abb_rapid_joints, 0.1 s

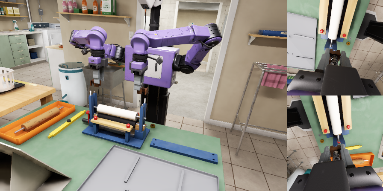R joints 117 38 83 98 -27 -119 7, 479 -129 286, -1 0 -100, 100 6 -1, 31. L joints 137 26 59 97 -19 -98 -1, 466 85 289, -1 0 -100, -100 -5 1, 31. Torso joints 724. Base. Camera 1193 381 586, -86 -32 -40, -37 93 6
T_ROB_R: MoveAbsJ [116.7,38.2,82.6,98.4,-27.4,-119.0,6.9], vmax, fine, tool0;
T_ROB_R: g_MoveTo 31.1;
T_ROB_L: MoveAbsJ [137.5,26.1,59.3,97.5,-18.8,-97.7,-0.8], vmax, fine, tool0;
T_ROB_L: g_MoveTo 31.0;
Set_torso [724.4];
Set_base [0.0,0.0,0.0];

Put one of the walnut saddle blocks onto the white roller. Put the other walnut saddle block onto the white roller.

T_ROB_R: MoveAbsJ [112.9,38.4,83.9,97.6,-31.5,-118.1,5.7], vmax, fine, tool0;
T_ROB_R: g_MoveTo 26.1;
T_ROB_L: MoveAbsJ [134.6,26.4,58.3,97.1,-23.1,-95.0,-3.1], vmax, fine, tool0;
T_ROB_L: g_MoveTo 26.0;
